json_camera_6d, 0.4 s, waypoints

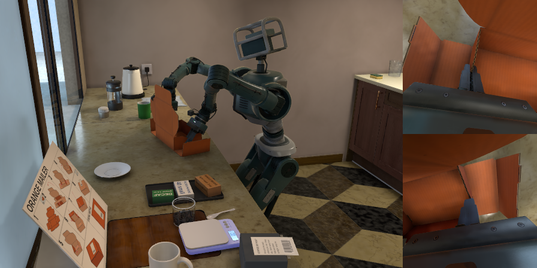R -177 -66 1988, -6 95 30, -48 -29 83, 0. L -71 41 1806, -52 85 1, -48 -30 83, 3. Base. Camera 692, 0 -94 -34
{"right": {"position": [-0.177, -0.066, 1.988], "rotation": [-0.874, 0.099, -0.475, -0.482, -0.292, 0.826], "gripper": 0.000}, "left": {"position": [-0.071, 0.041, 1.806], "rotation": [-0.708, -0.431, -0.560, -0.475, -0.297, 0.828], "gripper": 0.003}, "base": [0.000, 0.000, 0.000]}

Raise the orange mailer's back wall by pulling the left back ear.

{"right": {"position": [-0.178, -0.092, 1.982], "rotation": [-0.876, 0.115, -0.468, -0.481, -0.261, 0.837], "gripper": 0.051}, "left": {"position": [-0.071, 0.047, 1.807], "rotation": [-0.710, -0.431, -0.557, -0.474, -0.293, 0.830], "gripper": 0.000}, "base": [0.000, 0.000, 0.000]}
